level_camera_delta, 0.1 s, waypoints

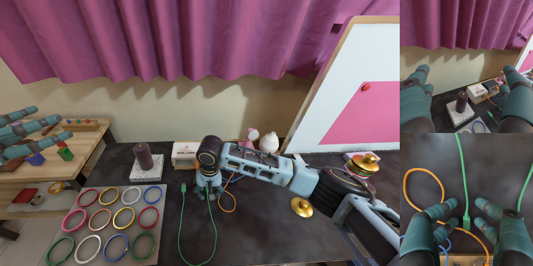R 30 542 286, 0 100 -3, -100 0 -6, 26, tips 18 -21 131, 19 21 131, -19 21 131, -19 -21 131. L -326 198 261, 51 7 86, 85 -16 -49, 112, tips 19 66 131, 19 -66 131, -19 -66 131, -19 66 131. Base. Camera 557, 0 66 75, 100 0 0

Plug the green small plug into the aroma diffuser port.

R500503502500500500495t500504500i500495500m500495500r500505500 L500500500500500500500 B500500500
